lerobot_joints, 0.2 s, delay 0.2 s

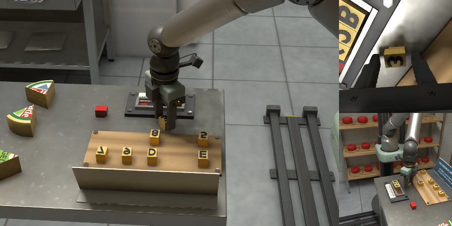R joints -29 42 -43 102 37 50 112, 562 -18 886, 1 0 -100, -61 80 0, 46. Torso joints 503. Camera 470 1041 1683, 6 -80 -59, -100 -7 -1
{"j1.pos": -29.3, "j2.pos": 42.4, "j3.pos": -42.8, "j4.pos": 102.2, "j5.pos": 36.7, "j6.pos": 50.0, "j7.pos": 112.1, "grip.pos": 42, "t1.pos": 503.5}

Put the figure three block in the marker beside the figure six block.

{"j1.pos": -29.3, "j2.pos": 42.4, "j3.pos": -42.9, "j4.pos": 102.2, "j5.pos": 36.7, "j6.pos": 50.0, "j7.pos": 112.1, "grip.pos": 18, "t1.pos": 503.4}
